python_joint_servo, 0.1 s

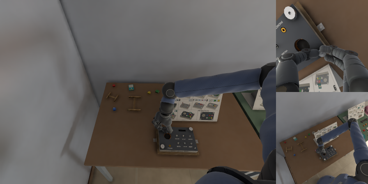R joints 67 53 -102 119 -69 -27 117, 527 -280 60, 0 0 -100, 82 58 0, 7, tips 0 -19 158, 15 3 157, -15 18 163. Torso joints 908. Base. Camera 132 -25 923, 66 -15 -74, -23 -97 0
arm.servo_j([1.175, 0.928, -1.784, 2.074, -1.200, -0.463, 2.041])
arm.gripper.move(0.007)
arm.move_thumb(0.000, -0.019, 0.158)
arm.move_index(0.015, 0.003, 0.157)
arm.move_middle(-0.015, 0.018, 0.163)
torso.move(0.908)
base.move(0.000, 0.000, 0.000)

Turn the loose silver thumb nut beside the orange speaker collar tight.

arm.servo_j([1.161, 0.930, -1.766, 2.067, -1.206, -0.464, 2.206])
arm.gripper.move(0.000)
arm.move_thumb(0.000, -0.003, 0.149)
arm.move_index(0.015, 0.004, 0.157)
arm.move_middle(-0.015, -0.007, 0.147)
